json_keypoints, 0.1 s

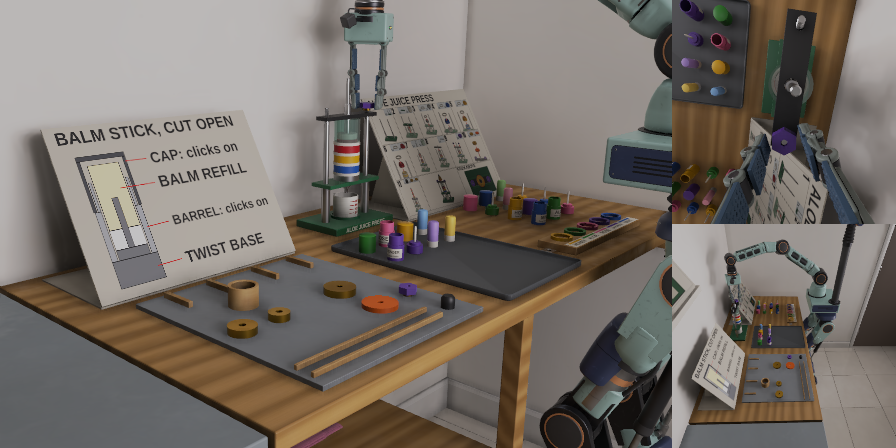R 656 136 273, 0 0 -100, 92 39 0, 39. Base. Camera -426 1430 441, 65 -72 -26, -74 -67 1
{"arm": {"points": [656.5, 135.5, 393.4, 629.2, 124.3, 273.4, 683.8, 147.3, 273.4]}, "base": [0.0, 0.0, 0.000]}

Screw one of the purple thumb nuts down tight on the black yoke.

{"arm": {"points": [656.8, 134.7, 393.4, 637.6, 113.0, 273.2, 676.3, 157.9, 273.5]}, "base": [0.0, 0.1, 0.000]}
